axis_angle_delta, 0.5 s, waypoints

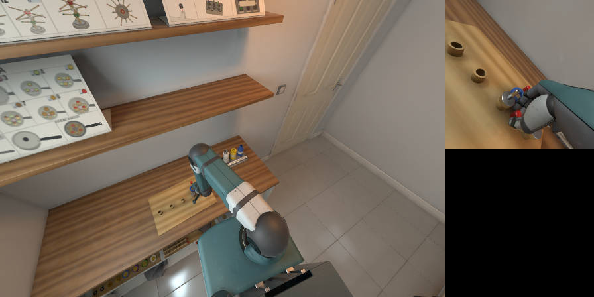R 508 168 30, 0 0 -100, 95 32 0, 13, tips 15 33 125, 21 62 126, 4 61 126. Base. Camera 13 148 1059, 61 -21 -76, -33 -94 0

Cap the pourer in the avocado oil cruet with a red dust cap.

gripper: 0.0; thumb: 0.1 1.2 -0.4; index: -0.1 -1.0 -0.2; middle: 0.0 -0.5 -0.1
base: 0.0 0.0 0.0
